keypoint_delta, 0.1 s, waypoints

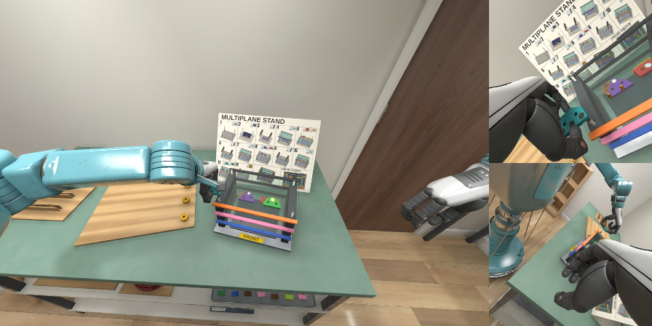R 390 328 204, 0 100 0, -100 0 4, 26, tips 16 26 125, 24 67 126, 6 68 126. L -95 384 333, 3 100 0, -11 1 -99, 16, tips 17 -25 107, 18 -67 108, 6 -45 63. Base. Head 4 39. Camera 559, 0 63 77, 100 0 0

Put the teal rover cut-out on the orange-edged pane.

R501500500503500500494500500t500500500i500501500m501500500 L581512501492500513494501482t500496498i501505498m500500500 B500500500 E504502
